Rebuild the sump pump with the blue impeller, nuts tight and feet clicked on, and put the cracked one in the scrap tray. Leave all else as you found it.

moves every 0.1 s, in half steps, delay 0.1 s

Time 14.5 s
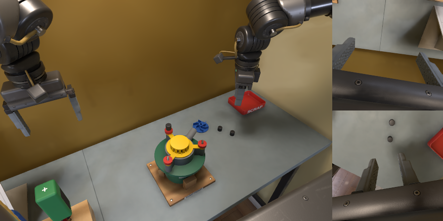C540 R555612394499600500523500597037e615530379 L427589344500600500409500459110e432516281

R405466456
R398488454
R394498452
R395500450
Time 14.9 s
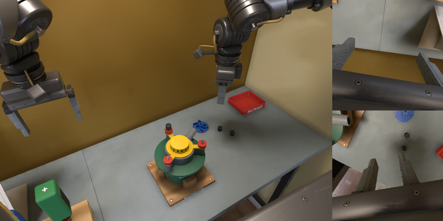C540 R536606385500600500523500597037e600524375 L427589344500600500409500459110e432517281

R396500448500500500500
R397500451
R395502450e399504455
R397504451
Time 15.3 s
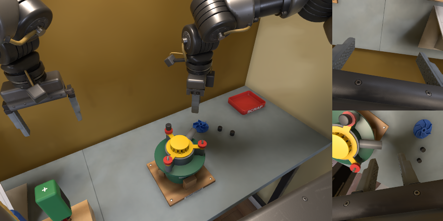C540 R516606376500600500523500597037e580525369 L427589344500600500409500459110e432517281

R398504452
R420522462
R454548479
R483558493
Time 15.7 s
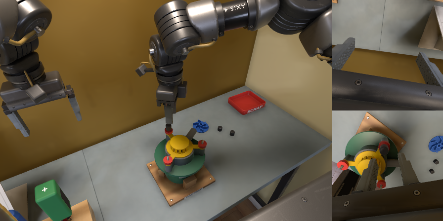C540 R498609367500600500523500597037e561528360 L426589343500600500409500459110e432517281

R497550501
R502530501
hold
hold
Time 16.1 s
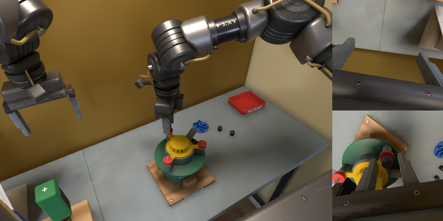C540 R497617367500600500523500597037e558533362 L427589344500600500409500459110e432517281

hold
hold
hold
R500500500500500500464
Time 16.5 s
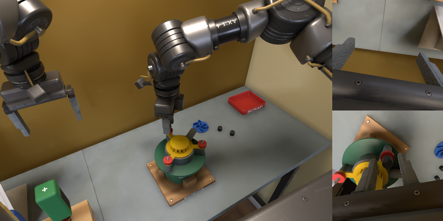C540 R497617367500600500523500597037e558534362 L427589344500600500409500459110e432517281

hold
hold
hold
hold
hold
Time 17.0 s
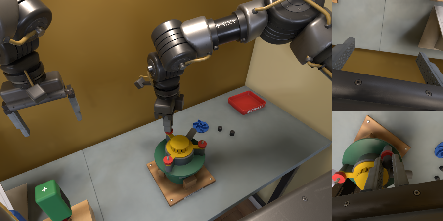C540 R496617367500600500523500597017e558534362 L427589344500600500409500459110e432517281

hold
R502484501
R502458501
R515436506500510500500
R537438516500526500500e538454494
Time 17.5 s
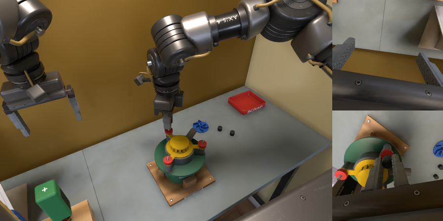C540 R497613367500600500523500597017e559532362 L426589344500600500409500459110e432517281

R566460530500546500500e564462517
R590482544500562500500e584474538
R602498551498570499500e595484547
R605502550498574499500e597490543
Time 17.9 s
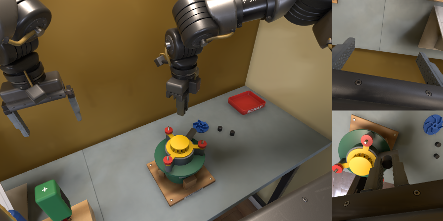C540 R510606373500600500554500584017e570525364 L427589343500600500409500459110e432517281

R606500548500576500500
R604500547501574498500e597498532
R600514547501576498500e591500526
R596534545498580499500e584516531
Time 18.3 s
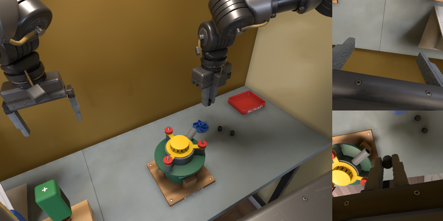C540 R531606383500600500588500547017e590524372 L427589344500600500409500459110e432517281

R578562537498580499500
R554586526500572500500
R529604514501562498500
R510612506501552498500
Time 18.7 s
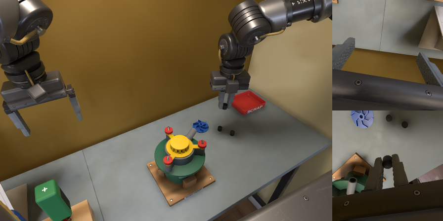C540 R545619389500600500600500497017e604530380 L427589344500600500409500459110e432516281

R502614501500546500500
R498616499500544500500
R500610500500542500500
R500600500502538501500
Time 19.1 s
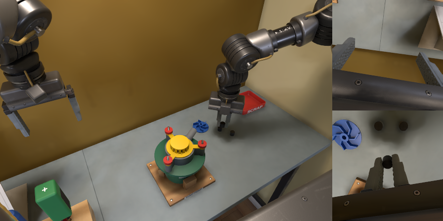C540 R546642390501600499594499466017e602546387 L427589344500600500409500459110e432516281

R500576500502528501500
R501554498
R501530498500504500500
hold
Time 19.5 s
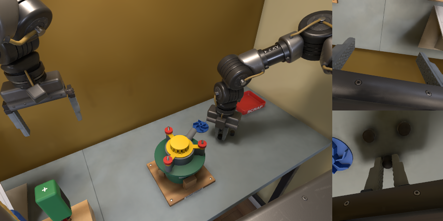C540 R546656390500600500587500451017e600559391 L427589344500600500409500459110e432516281

hold
R500500500500500500518
hold
hold
hold
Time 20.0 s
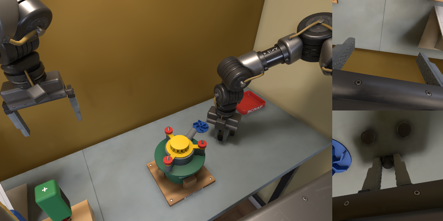C540 R546657390500600500587500451029e600560391 L427589344500600500409500459110e432516281

hold
R500476500500502500500
R500438500500506500500
R500402500500514500500
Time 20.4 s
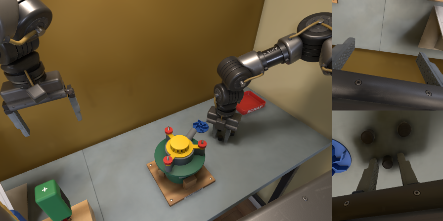C540 R546656390500600500587500451035e600559391 L427589344500600500409500459110e432516281

R500384500500524500500e519424479
R501378498500530500500e517416470
R498376499500532500500e513406461
R492378493500536500500e505404455
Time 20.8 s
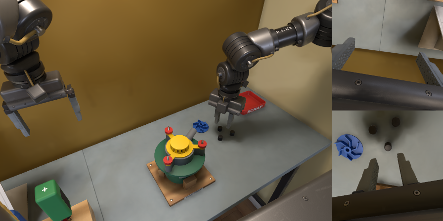C540 R546635390500600500579500439035e604545387 L427589344500600500409500459110e432516281

R484382484500540500500e494404446
R466400462498546499500e476424450
R446422442498554499500e456446457
R428454425498558499500e436460459
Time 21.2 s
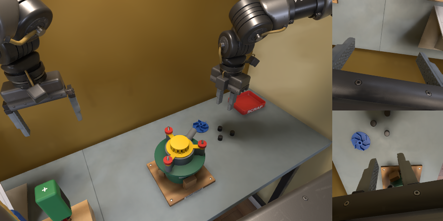C540 R543612387500600500560500420035e603527377 L427589344500600500409500459110e432517281

R418480417500556500500e424476464
R415494411500554500500e418492470
R414500408500554500500e414504472
R415502411499554502500e411508471
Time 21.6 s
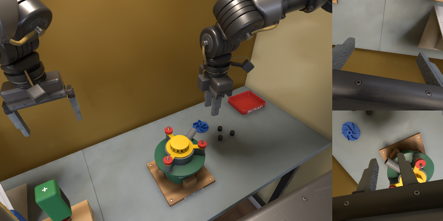C540 R527606371500600500525500403035e589522370 L427589344500600500409500459110e432517281

R415502411499554502500e411510466
R413500410499556502500e411512459
R415500411500554500500e410514452
R421510416500550500500e415520452
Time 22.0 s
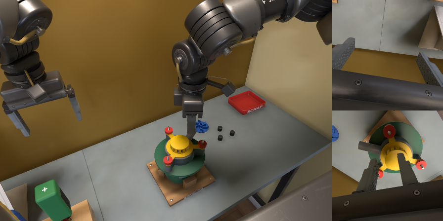C540 R510606353500600500488500401035e571523363 L427589344500600500409500459110e432516281

R431524427500544500500e423528461
R453548448499532502500e442538481
R477566476
R497568496
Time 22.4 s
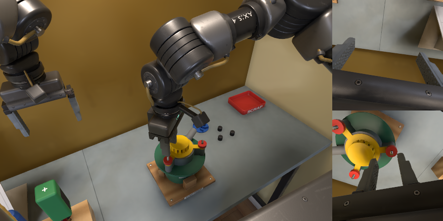C540 R496610339501600501459501409035e555528355 L427589343500600500409500459110e432516281

R503554504
R501530503
R500514500500500500500
hold
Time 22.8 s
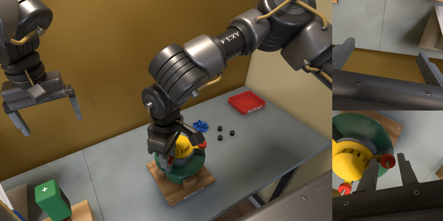C540 R496621338500600500458500409035e553536359 L427589344500600500409500459110e432517281

hold
hold
hold
R500498500500500500465
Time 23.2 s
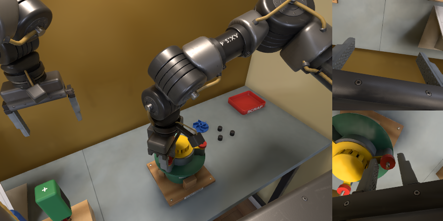C540 R496622338500600500458500409035e552536359 L427589344500600500409500459110e432517281

hold
hold
hold
hold
R500500500500470500500
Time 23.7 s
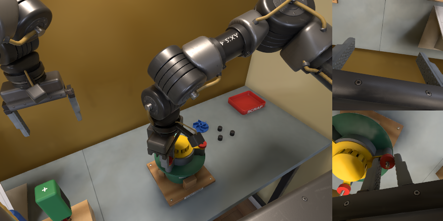C540 R496622338500600500458500409025e552536359 L427589344500600500409500459110e432517281

R500500500500422500500
R500500500500386500500e506474485
R502500501500374500500
R502500501500372500500e506468478
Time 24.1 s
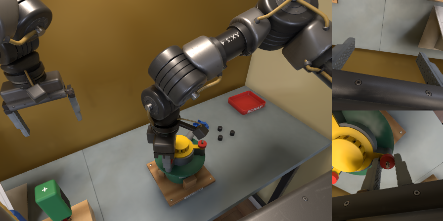C540 R496622338500600500500500400025e553533357 L427589344500600500409500459110e432516281

R502500501500372500500
R502500501500372500500
R502500501500372500500e502474476
R502500501500372500500
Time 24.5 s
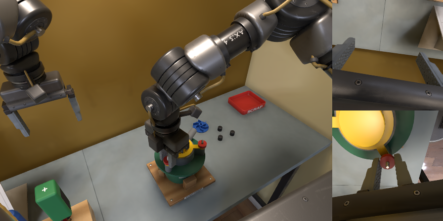C540 R496622338500600500576500435025e553528353 L427589343500600500409500459110e432516281

R500500500500372500500
R500500500500372500500e501474470
R499500502500372500500
R499500502502372501500e501488487
